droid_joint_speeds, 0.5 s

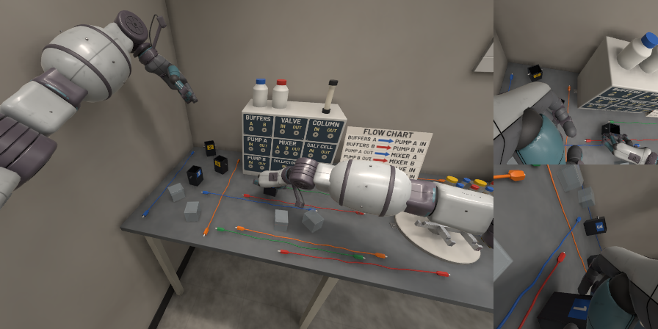R joints 96 50 -86 103 43 -36 -15, 828 -156 867, 62 -21 -76, 31 95 -1, 31, tips 24 23 140, 24 93 138, 9 56 79. L joints 116 27 -58 50 97 -98 43, 890 141 1230, -54 -57 -61, -80 12 59, 6, tips 24 -39 133, 27 -77 135, 8 -54 93. Torso joints 442. Base. Camera 222 -6 1414, 81 -6 -58, -7 -100 0

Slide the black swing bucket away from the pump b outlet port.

[-0.02, 0.02, 0.00, -0.01, 0.00, 0.03, -0.02, 0.86, -0.001, -0.011, 0.002, -0.002, 0.010, 0.004, 0.000, 0.000, 0.000, 0.00, 0.00, 0.00, 0.00, 0.00, 0.00, 0.00, 0.95, 0.000, 0.000, 0.000, 0.000, 0.000, 0.000, 0.000, 0.000, 0.000, 0.000, 0.000, 0.000, 0.000]
